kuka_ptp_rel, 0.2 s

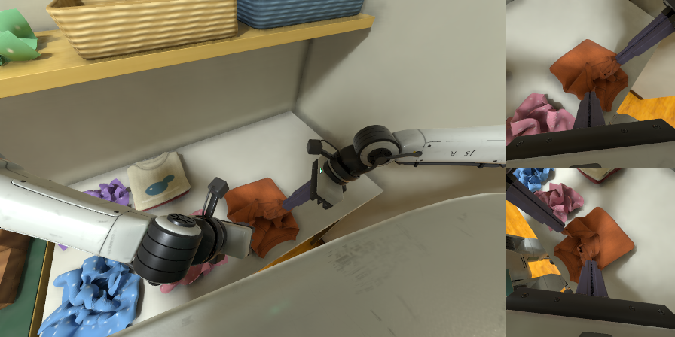R joints 89 84 -110 139 -97 49 4, 311 -195 866, 14 46 -88, 77 -60 -19, 2. L joints 98 13 -115 135 -132 59 103, 291 -53 868, 26 -40 -88, -58 -79 19, 2. Torso joints 351. Base. Head -20 52. Camera 140 -26 1313, 58 -21 -79, -34 -94 0

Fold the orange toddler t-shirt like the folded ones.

R: PTP_REL {A1 -1.87, A2 1.39, A3 -1.27, A4 0.78, A5 -2.61, A6 -1.57, A7 -0.33}
R: GRIP(1.0)
L: PTP_REL {A1 -2.25, A2 -1.01, A3 -1.00, A4 0.50, A5 -3.11, A6 1.68, A7 1.92}
L: GRIP(0.5)
